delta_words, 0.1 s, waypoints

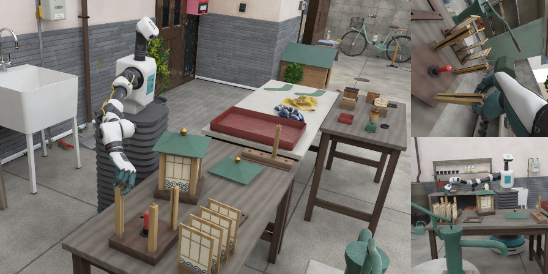R -250 769 1199, -20 88 -42, 90 -1 -44, 19, tips 14 29 124, 24 62 125, 7 63 125, -9 38 58, -21 41 52. Base. Camera 1758, 3 40 91, 100 -8 0

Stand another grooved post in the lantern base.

R down 8 ccw 1 close 14t502518495i499492498m499491496r500500500l500500500 B500500500
